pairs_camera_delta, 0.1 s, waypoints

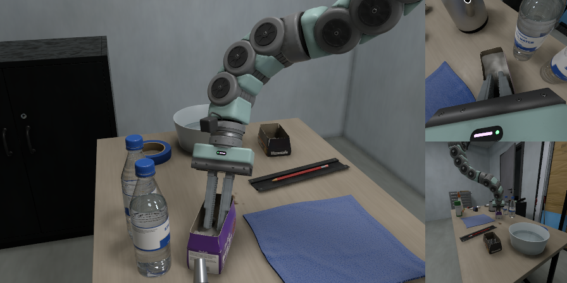R 4 153 751, -13 98 -15, -97 -10 24, 14. Base. Camera 1284, -1 -90 -43

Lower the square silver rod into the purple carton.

position x=+5 y=-51 z=+3 rotation rx=+0.1 ry=+0.3 rz=+0.2 grip=+40 | base forward=+0 left=+0 turn_left=+0.0
